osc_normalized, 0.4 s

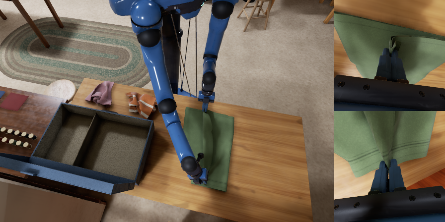R 735 -248 49, 35 28 -89, 53 73 44, 8. L 373 -8 70, 32 -18 -93, 61 79 6, 4. Base. Camera 810 -495 1170, -43 22 -88, 47 88 -1

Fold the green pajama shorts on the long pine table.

[-0.041, -0.042, -0.059, 0.058, -0.022, 0.028, 0.85, -0.162, -0.179, -0.121, 0.052, 0.031, 0.041, 0.87, 0.000, 0.000, 0.000]
